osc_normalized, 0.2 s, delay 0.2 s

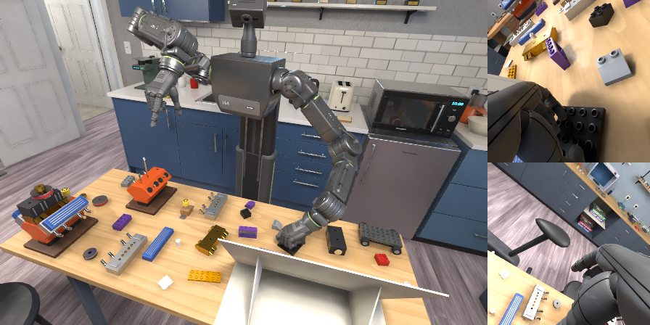R 552 12 1274, 0 0 -100, 100 0 0, 61, tips 13 -11 103, 13 89 104, 5 36 63, -8 34 56, -18 33 50. L 424 372 856, -2 3 -100, -49 87 3, 21, tips 14 -16 90, 13 -63 91, 5 -36 62, -8 -34 55, -18 -33 50. Base. Camera 1007 465 1508, -77 -37 -51, -46 89 4

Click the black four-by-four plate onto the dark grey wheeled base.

[0.000, 0.000, 0.000, 0.000, 0.000, 0.000, -0.51, 0.000, 0.000, 0.000, 0.000, 0.000, 0.000, 0.000, 0.000, 0.000, 0.000, 0.000, 0.000, 0.000, 0.000, 0.000, -0.001, -0.001, -0.002, 0.000, 0.000, 0.000, 0.66, 0.005, -0.001, 0.000, 0.006, 0.019, -0.001, 0.000, 0.000, 0.000, 0.000, 0.000, 0.000, 0.000, 0.000, 0.000, 0.000, 0.000, 0.000]
